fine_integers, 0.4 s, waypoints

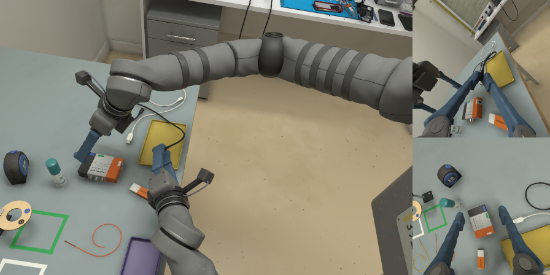R 701 -239 891, 45 2 -89, -15 -98 -10, 88. L 530 -251 895, 39 -88 -25, -52 1 -86, 9. Camera 400 174 1500, 4 -64 -77, -97 -20 11
70106,-23925,89100,-29883,2553,-7091,8784,53044,-25050,89541,10705,-22083,18967,893

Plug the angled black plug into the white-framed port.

71840,-21826,85329,-30143,-619,-8534,8784,52326,-25527,88580,12139,-20369,18436,42
